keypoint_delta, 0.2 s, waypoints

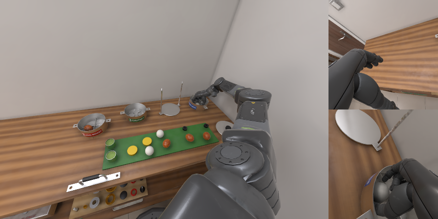R 280 509 668, 0 100 0, -87 0 50, 32, tips 15 14 124, 15 79 125, 6 43 74, -10 39 63, -22 41 57. L -484 110 33, 0 100 0, 72 0 -70, 96, tips 15 12 123, 21 -106 124, 4 -106 125, -13 -107 122, -28 -104 102. Base. Head -46 38. Camera 543, 3 65 76, 100 -5 0

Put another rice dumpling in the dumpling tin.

R499494500505499498497499502t500500500i500500500m500500500r500500501l500500501 L500500500 B500500500 E501500
